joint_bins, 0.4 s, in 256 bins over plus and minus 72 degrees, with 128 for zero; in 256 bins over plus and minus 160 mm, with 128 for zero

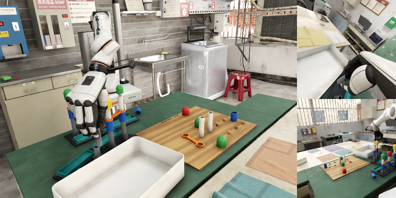R joints 18 36 72 -45 49 40, 777 -301 987, 4 -3 -100, 61 -79 5, 12, tips 21 48 176, 33 83 178, 8 79 178, -14 61 80, -31 60 72. Torso joints 478. Base. Camera 1417 -451 1317, -82 46 -34, 50 86 -6

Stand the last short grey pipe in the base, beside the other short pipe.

136 138 123 127 123 132 1 128 128 128 128 128 128 128 128 128 128 128 128 128 128 128 128 128 128 128
